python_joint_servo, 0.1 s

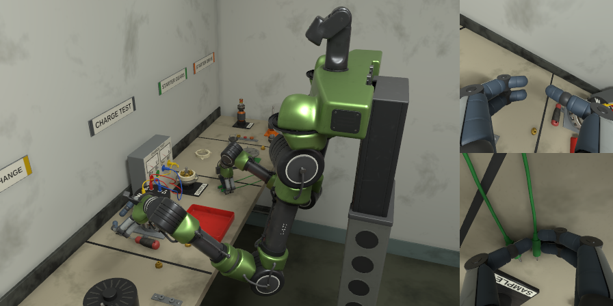R joints 8 0 112 -23 -79 -146, 500 -320 0, 0 0 -100, -72 70 0, 9, tips 0 -14 128, 12 10 130, -12 13 131. L joints 28 5 132 59 -81 89, 582 329 257, 84 8 -54, 27 -92 29, 25, tips 0 22 129, 12 -21 130, -12 -21 130. Torso joints 619. Base. Camera -99 1115 964, 33 -83 -44, -93 -37 -2
right.servo_j([0.135, 0.005, 1.961, -0.399, -1.384, -2.551])
right.gripper.move(0.009)
right.move_thumb(0.000, -0.014, 0.128)
right.move_index(0.012, 0.010, 0.130)
right.move_middle(-0.012, 0.013, 0.131)
left.servo_j([0.485, 0.090, 2.306, 1.037, -1.411, 1.546])
left.gripper.move(0.025)
left.move_thumb(0.000, 0.022, 0.129)
left.move_index(0.012, -0.021, 0.130)
left.move_middle(-0.012, -0.021, 0.130)
torso.move(0.619)
base.move(0.000, 0.000, 0.000)

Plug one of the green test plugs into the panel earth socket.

right.servo_j([0.135, 0.005, 1.956, -0.398, -1.383, -2.550])
right.gripper.move(0.007)
right.move_thumb(0.000, -0.012, 0.128)
right.move_index(0.012, 0.010, 0.129)
right.move_middle(-0.012, 0.010, 0.129)
left.move_index(0.012, -0.020, 0.131)
